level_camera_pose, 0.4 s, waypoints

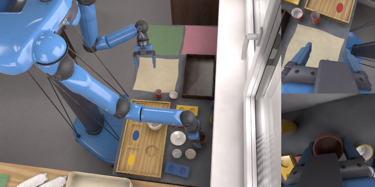R 94 1449 603, 26 97 -5, -17 0 -99, 77. L -170 1355 1027, -2 82 -58, -100 0 4, 94. Base. Camera 1479, -12 84 52, 99 14 0
R523862401526597495483500401077 L457839507498582442400500504094 B500500500

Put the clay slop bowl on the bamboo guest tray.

R521852401526597495483500401074
